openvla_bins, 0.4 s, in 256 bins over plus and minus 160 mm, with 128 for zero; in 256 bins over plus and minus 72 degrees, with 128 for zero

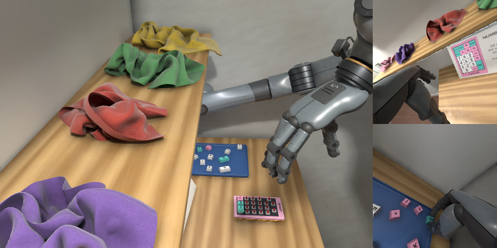R -36 64 1362, 3 88 47, -96 -10 27, 3, tips 17 32 123, 25 60 125, 6 44 73, -13 40 65. L 191 54 574, 3 88 47, 95 -17 27, 96, tips 17 13 122, 29 -106 123, 6 -107 125, -18 -107 121. Camera 715, -3 -88 -47

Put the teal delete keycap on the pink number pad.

133 119 114 128 128 128 0 128 128 128 128 128 128 128 128 128 128 128 128 128 128 128 128 128 128 255 128 128 128 128 128 128 128 128 128 128 128 128
